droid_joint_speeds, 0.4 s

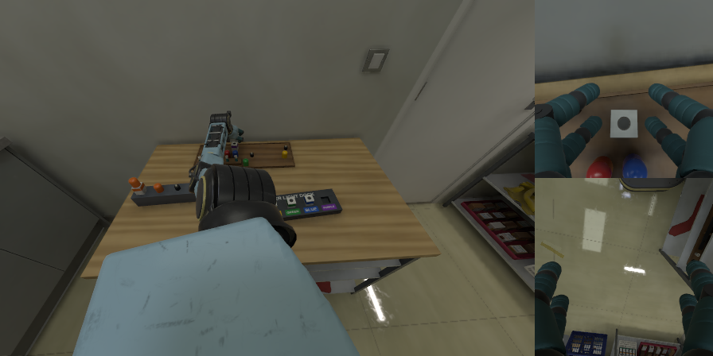R joints 128 50 -117 116 -67 83 149, 411 -181 274, 0 0 -100, 0 100 0, 112, tips 19 -66 131, 19 66 131, -19 66 131, -19 -66 131. L joints -24 44 77 59 36 -56 84, 118 878 80, 22 60 -77, 94 -34 0, 44, tips 19 30 131, 19 -30 131, -19 -30 131, -19 30 131. Torso joints 718. Base. Head 74 47. Camera 73 78 618, 18 65 -74, 96 -27 0

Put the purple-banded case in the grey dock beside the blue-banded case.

[0.00, 0.00, 0.00, 0.00, 0.00, 0.00, 0.00, 0.00, 0.000, 0.000, 0.000, 0.000, 0.000, 0.000, 0.000, 0.000, 0.000, 0.000, 0.000, 0.000, 0.07, 0.00, -0.07, -0.14, -0.02, 0.12, -0.02, 0.60, 0.000, 0.000, 0.000, 0.000, 0.000, 0.000, 0.000, 0.000, 0.000, 0.000, 0.000, 0.000, 0.000, 0.000, 0.000, 0.000, 0.00, 0.00]
